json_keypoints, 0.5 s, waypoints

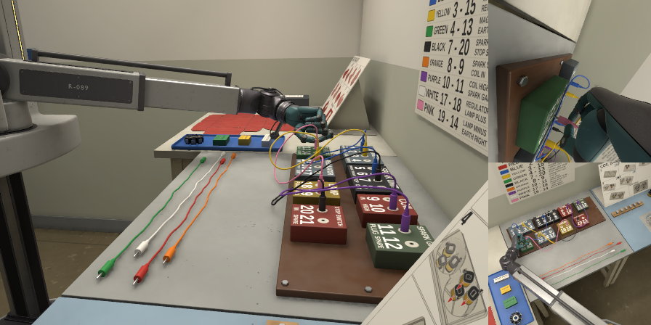R 828 182 74, 22 -92 -33, 98 22 4, 0, tips 17 37 104, 19 56 103, 7 33 71, -8 29 65, -17 31 57. Base. Camera 829 -762 314, -19 93 -30, 98 20 -2
{"arm": {"points": [801.9, 291.8, 114.0, 818.2, 179.5, 73.7, 837.7, 183.9, 74.5], "thumb": [16.9, 36.9, 104.1], "index": [19.4, 56.1, 102.8], "middle": [6.8, 32.7, 70.5], "ring": [-7.9, 29.3, 64.6], "little": [-17.0, 31.2, 57.0]}, "base": [0.0, 0.0, 0.000]}

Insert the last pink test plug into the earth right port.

{"arm": {"points": [802.0, 291.7, 108.0, 818.4, 179.4, 67.9, 837.9, 183.7, 68.7], "thumb": [20.7, 56.9, 88.2], "index": [23.0, 39.7, 90.9], "middle": [6.8, 32.7, 70.2], "ring": [-7.9, 29.3, 62.5], "little": [-16.0, 31.2, 57.1]}, "base": [0.0, 0.1, 0.000]}
